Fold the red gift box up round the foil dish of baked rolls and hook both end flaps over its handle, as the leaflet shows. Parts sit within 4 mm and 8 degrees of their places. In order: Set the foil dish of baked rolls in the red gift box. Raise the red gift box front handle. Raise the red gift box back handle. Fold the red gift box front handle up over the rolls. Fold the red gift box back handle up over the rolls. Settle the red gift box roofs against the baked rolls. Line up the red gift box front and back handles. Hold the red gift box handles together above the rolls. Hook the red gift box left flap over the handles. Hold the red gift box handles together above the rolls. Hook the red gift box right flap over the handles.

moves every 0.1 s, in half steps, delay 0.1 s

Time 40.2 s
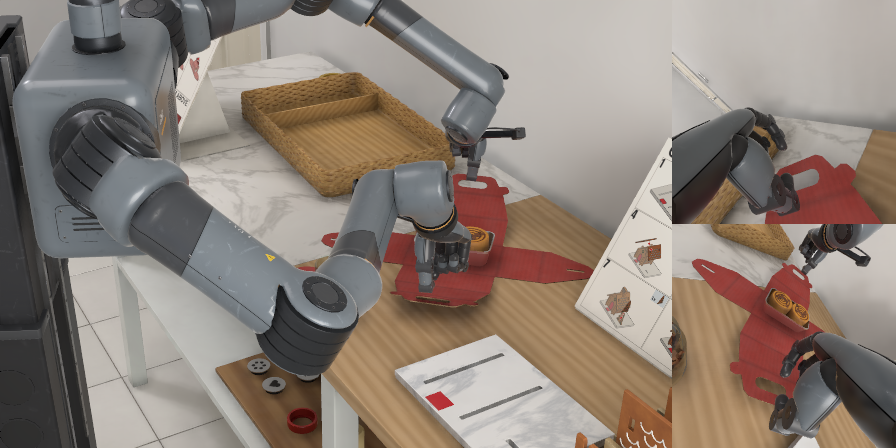C528 R540702577497599488548512587016t517522608i526567609m506544571r487540564e494651479 L564702680506597522497522403019t517479608i526431609m506457569r487459562e492607661

Rt500502500 Lr500500504
hold
R500496500 L500496500m500500501
R500488500 L500488500
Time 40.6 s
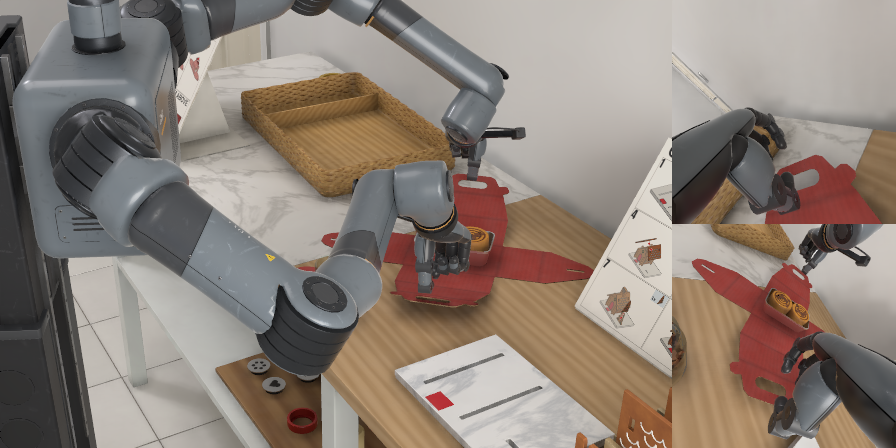C528 R540702577497599488548512587018t517522608i526570609m506543574r487540567e494651479 L564702680506597522497522403018t517478608i526430609m506456574r487460566e492607661

R500474500 L498474499
R500464500 L499464497503500499500
R501456503497500501500 L500456496
R500454504 L497454496503500499500
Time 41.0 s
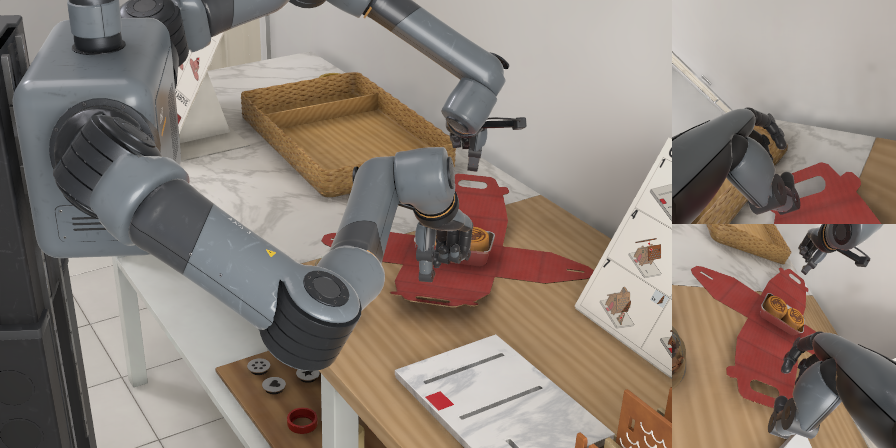C528 R540696577497599488548512587018t517523608i526570609m506543574r487540567e495649479 L564696680506597523497523403018t517478608i526430609m506456574r487460566e491604661

R500462504 L499462497503500499500
R501476503 L498476499
R500488500 L500488500
R500496500
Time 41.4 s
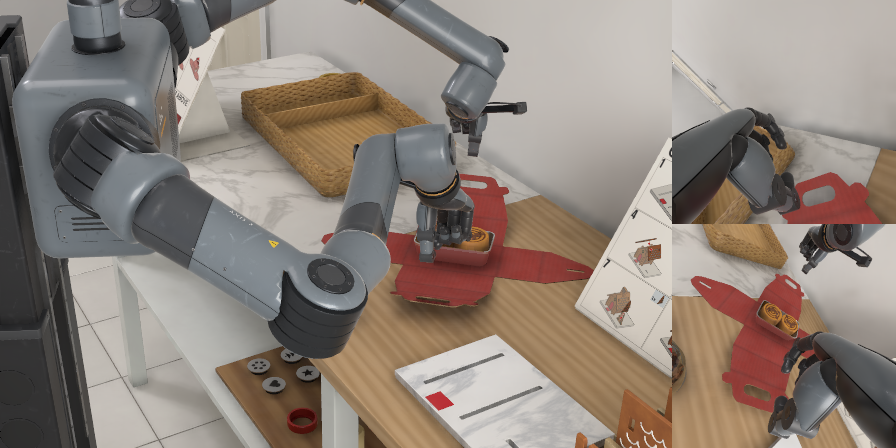C528 R540689578496599487548513587018t517523608i526570609m506543574r487540567e497646480 L564688679507597525497525403018t517478608i526430609m506456574r487460566e489599662

hold
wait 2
L498500499t500502503i500496505m500500504r500500501
Lt499511512i501485514m500496521r500501513
Lt499525515i502472515m500475542r500487540
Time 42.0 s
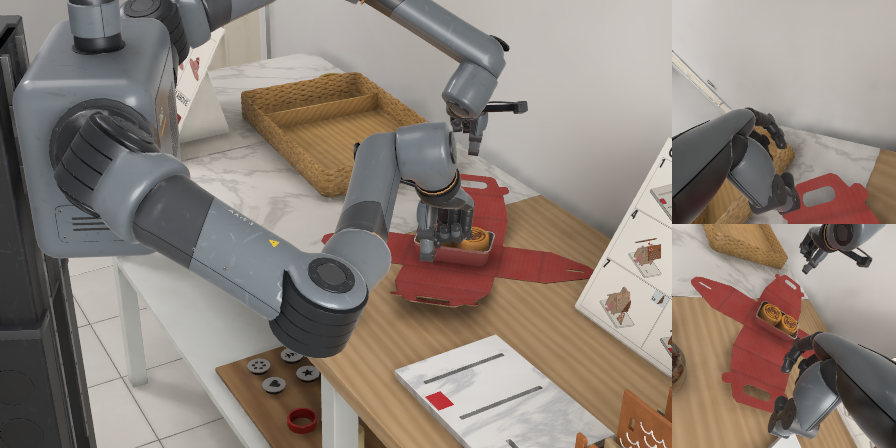C528 R540688578496599487548513587018t517523608i526570609m506543574r487540567e497646480 L564688679507597525497525403019t517478608i526429610m506457575r487460567e489599662

Lt500530510i503470508m500445544r497458553
Lt500525503m500447529r495433540
Li501492499m500459509r496449517
Lt500506499m500481500r498473501
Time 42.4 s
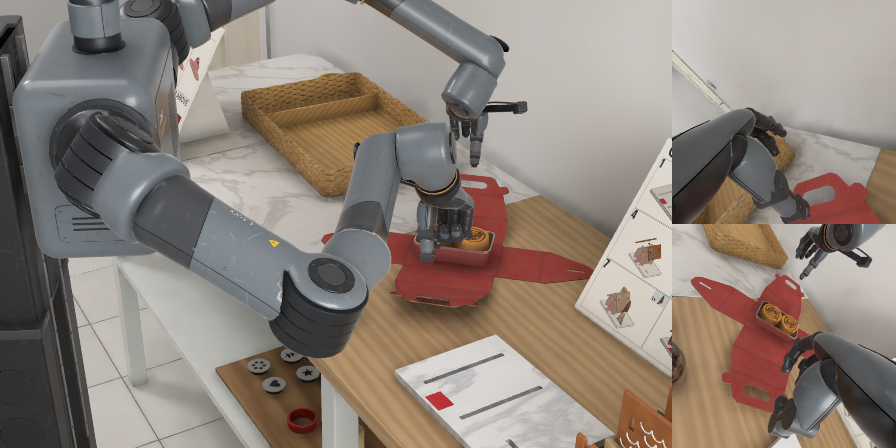C528 R540688578496599487548513587018t517523608i526570609m506543574r487540567e497646480 L564688679507597525497525403087t517507623i529396624m506412624r485425621e489599662

Li500499500r499489498
hold
hold
Rt508505503i501510505m500500507r500500501
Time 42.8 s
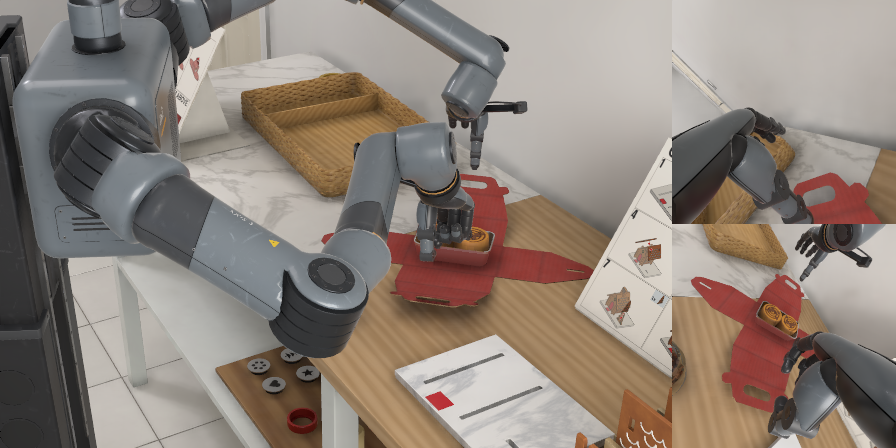C528 R540688578496599487548513587018t517523608i526570609m506543574r487540567e497646480 L564688679507597525497525403096t517513622i529394623m506393625r482394622e489599662

Rt533522503i503536507m500510531r500501519
Rt548541494i506562494m500552550r499524546
Rt542558477i506558485m500603524r494573547
Rt523547475i504537481m500603492r491601513
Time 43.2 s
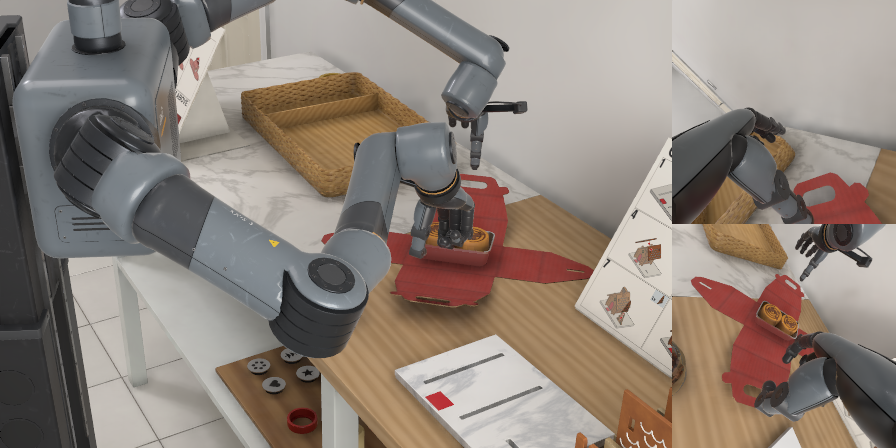C528 R540689578496599487548513587023t548539612i529605617m506553606r487541587e497646480 L564688679507597525497525403096t517513622i529394623m506393624r482393621e489599662

Rt506528482i502516486m500561477r492583485
Ri501508490m500521482r496543474
Rt499504497m500506492r498514485
hold
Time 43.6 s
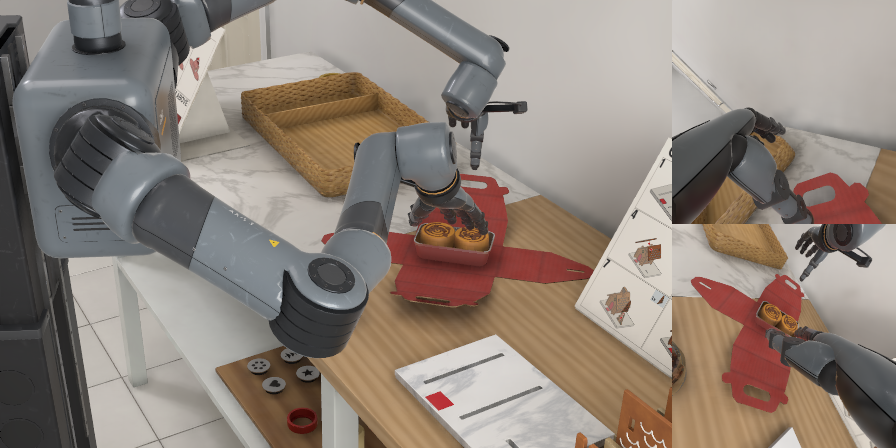C528 R540688578496599487548513587046t572585588i533643596m506652603r478642600e497646480 L564688679507597525497525403096t517513622i529394623m506393624r482393621e489599662

Ri500501499
Rm500501499
R498500499
R492500489496498503500 L500502500495500502500
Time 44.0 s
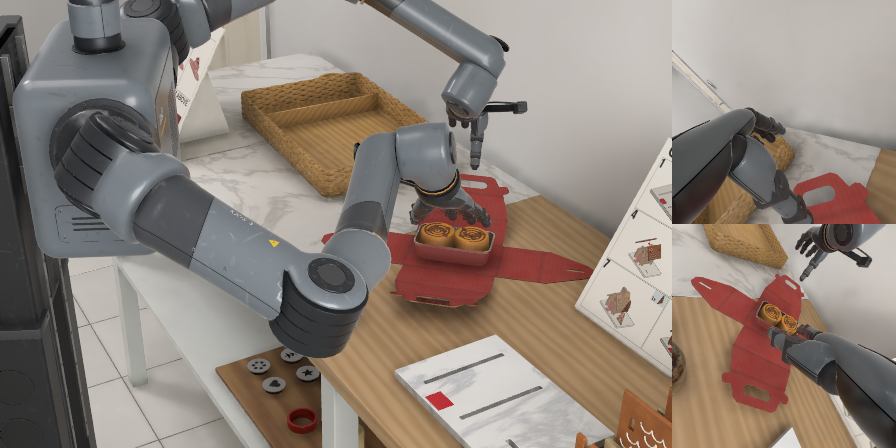C528 R540688578496599487548513587048t571587586i534646592m506657597r478647593e497646480 L564688679507597525497525403096t517513622i529394623m506393624r482393621e489599662

R485502478494494503500 L502502501485502503500
R475504463488492505500 L503504504475502504500
R464506450484490507500 L503506504469504506500
R460506445484488507500 L503508504465504505500
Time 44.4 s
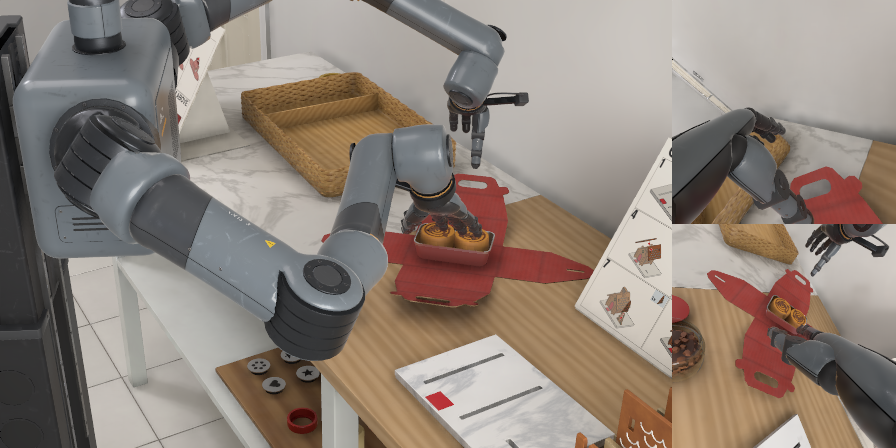C528 R536689571494598480543520588047t571587586i534646592m506657597r478647593e496644477 L565689679505599511496511401096t517513622i529394623m506393624r482393621e487599665

R459506442484488507500 L503508504463504504500
R460508441483490509500 L504508505463504504500
R460508441482490511500 L505508503462504506500
R459508442482488511500 L505510503462504506500
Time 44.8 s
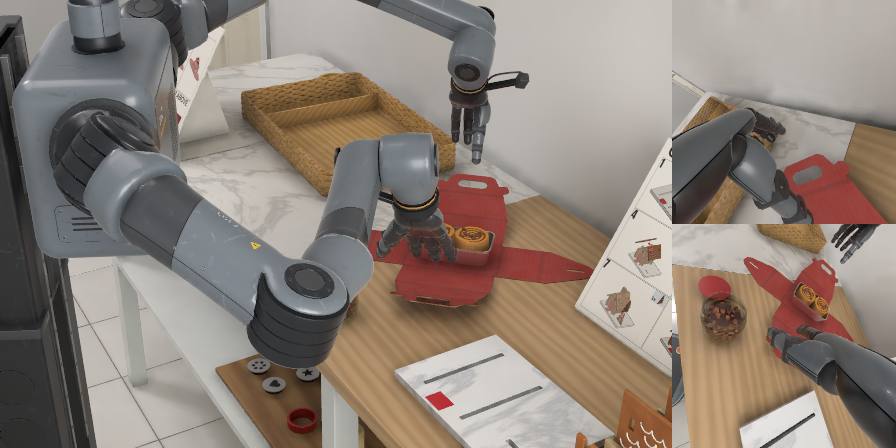C528 R527691558491594468534533588047t571587586i534646592m506657597r478647593e492641469 L565691679501599483492483402096t517513622i529394623m506393624r482393621e482602671

R462510444483488509500 L503512504463504504500
R468520455487490507500 L503520504466502504500
R475536467490494506500 L503532504470502504500
R487554483e493508496 L502546501473502503500
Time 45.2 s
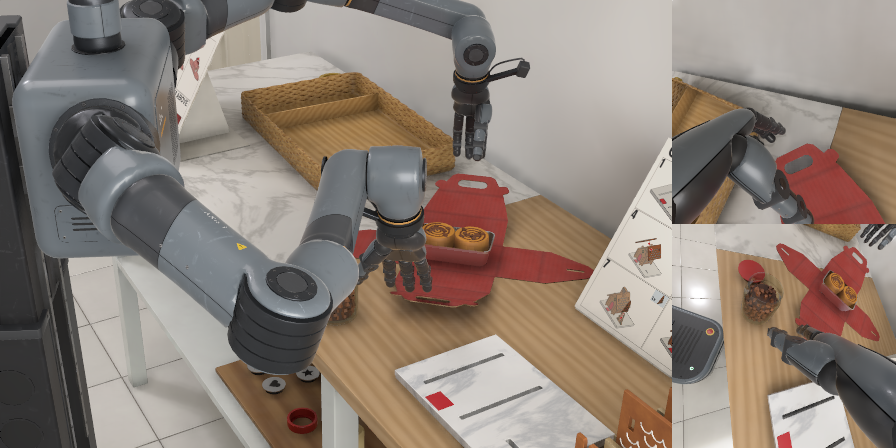C528 R519694547489590458525544586047t571587586i534646592m506657597r478647593e488638463 L566694678496591458491458410096t517513622i529394623m506393624r482393621e481609674

R497564496497498501500e497520505 L500554500477500503500
R504558509 L496550491483500502500
R505542519 L491534479488500500500
R504510525 L490504469
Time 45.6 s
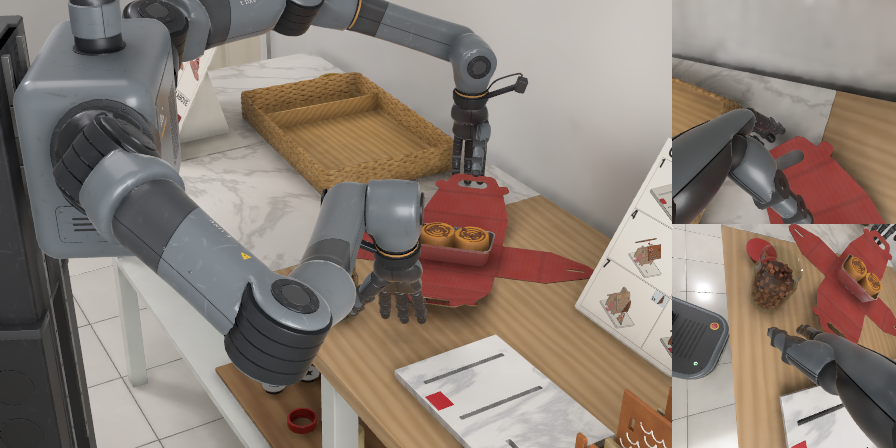C528 R518707547488589456523546586047t571587586i534646592m506657597r478647593e487643464 L566705677494583444492444418096t517513622i529394623m506393624r482393621e482619673

R507482529 L488478464498500499500
R508460530 L488456464
R508448530 L491446467
R507442532 L493442468
